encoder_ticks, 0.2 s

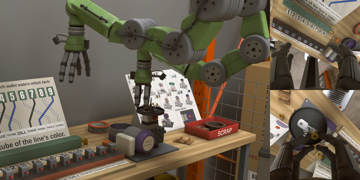R joints 0 -16 57 71 120 148 11, 469 -202 193, -1 0 -100, -32 95 0, 21, tips 18 -19 146, 18 18 146, -18 9 143, -18 -9 143. L joints -15 34 51 25 124 142 -122, 628 51 329, 0 0 -100, 14 -99 0, 126, tips 18 74 147, 18 -74 147, -18 -74 147, -18 74 147. Torso joints 842. Base. Camera -260 1416 635, 42 -88 -21, -90 -44 5
2053,1867,2695,2861,3412,3728,2172,21,18,-19,146,18,18,146,-18,9,143,-18,-9,143,1876,2435,2631,2331,3462,3664,657,126,18,74,147,18,-74,147,-18,-74,147,-18,74,147,842,0,0,2048

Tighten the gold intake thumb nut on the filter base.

2047,1848,2721,2846,3426,3709,2050,21,18,-18,147,18,18,146,-18,17,146,-18,-18,146,1876,2435,2632,2332,3462,3664,656,126,18,74,147,18,-74,147,-18,-74,147,-18,74,147,842,0,0,2048
